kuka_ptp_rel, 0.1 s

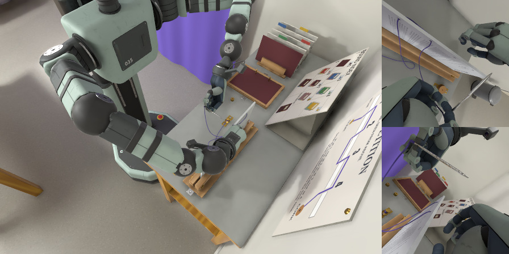R joints 111 15 33 65 -32 -47 -68, 570 1 987, -2 34 -94, -3 94 34, 11, tips 14 23 91, 14 56 92, 6 37 62, -9 34 55. L joints 98 49 91 120 45 -10 68, 446 4 1041, -3 -99 -12, -31 -11 95, 0, tips 15 -32 90, 17 -42 92, 5 -37 58, -9 -35 51. Torso joints 720. Base. Camera 678 -334 1620, -33 38 -86, 75 66 0

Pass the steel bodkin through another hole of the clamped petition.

R: PTP_REL {A1 -0.12, A2 -0.28, A3 0.03, A4 -0.44, A5 0.06, A6 -0.41, A7 -0.02}
L: PTP_REL {A1 -1.92, A2 -0.79, A3 -0.87, A4 0.21, A5 -0.12, A6 2.10, A7 3.84}
